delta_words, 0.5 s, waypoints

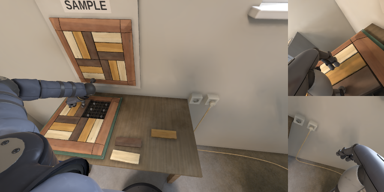R 462 271 77, 0 100 0, 41 0 91, 96, tips 15 -12 123, 21 106 124, 4 106 125, -13 107 122, -28 104 102. L -436 599 484, -20 98 4, 98 20 -10, 47, tips 14 -19 123, 24 -80 126, 6 -80 125, -10 -41 66, -21 -39 60. Base. Head 24 47. Camera 655, 0 73 69, 100 0 0

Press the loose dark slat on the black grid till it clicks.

R left 4 up 2 away 6 tipaway 0 L left 6 tipnear 1 tipleft 1 open 11t504512502m500500500r500500499l500500500 B500500500 E498501
